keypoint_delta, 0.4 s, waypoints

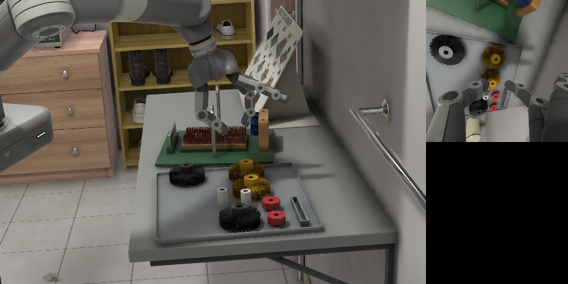R 18 529 1547, 31 95 1, 94 -31 16, 32, tips 0 -29 175, 30 122 159, 0 27 178, -30 125 157. Camera 690, -2 35 94, 100 5 0

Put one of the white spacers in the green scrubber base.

R477523442509499524513493476t500500500i500503497m500500500r500500500
